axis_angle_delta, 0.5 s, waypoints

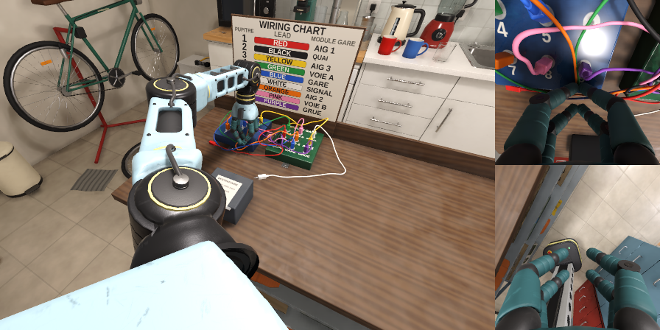R 396 -285 195, 0 0 -100, -23 -97 0, 25, tips 19 -20 131, 19 20 131, -19 20 131, -19 -20 131. L 331 668 54, -10 -11 -99, 72 -69 0, 0, tips 19 9 131, 19 -6 131, -19 -6 133, -19 7 133. Base. Head 66 44. Camera 85 75 534, 29 66 -69, 92 -40 0

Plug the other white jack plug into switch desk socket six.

right position: 0.1 0.1 0.0; rotation: -0.67 0.74 -0.05 0.1; gripper: 2.5; thumb: 0.0 0.0 0.0; index: 0.0 0.1 0.0; middle: 0.0 0.0 0.0; ring: 0.0 0.0 0.0
left position: 0.1 0.1 1.6; rotation: -0.41 0.37 -0.83 1.1; gripper: 0.0; thumb: 0.0 -0.7 -0.3; index: 0.0 1.0 -0.4; middle: 0.0 1.4 -0.6; ring: 0.0 -1.3 -0.6
base: 0.0 0.0 0.0
head: -0.1 0.0
